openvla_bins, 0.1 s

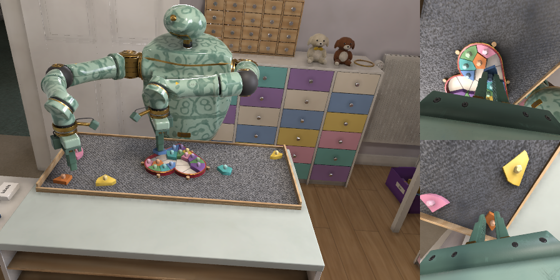R -443 78 1137, -6 86 51, 58 45 -68, 20. L -176 20 1243, -5 86 51, -32 -49 81, 13. Base. Camera 734, 6 -86 -51

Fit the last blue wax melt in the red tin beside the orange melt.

125 129 127 129 125 127 46 125 128 128 128 124 126 20 128 128 128
